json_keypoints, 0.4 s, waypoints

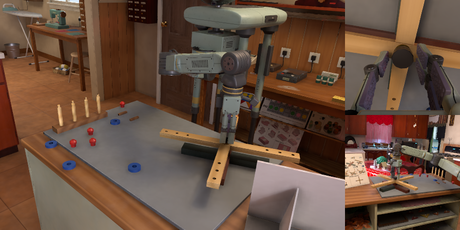R 620 443 111, 0 0 -100, 79 61 0, 47. Base. Camera 1354 914 556, -64 -65 -41, -72 69 4
{"arm": {"points": [620.8, 442.3, 230.8, 593.7, 422.2, 110.8, 647.1, 463.0, 110.7]}, "base": [0.0, 0.0, 0.000]}

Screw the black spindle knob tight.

{"arm": {"points": [621.0, 441.6, 230.5, 617.5, 409.0, 110.3, 623.5, 476.0, 110.8]}, "base": [0.0, -0.1, 0.000]}
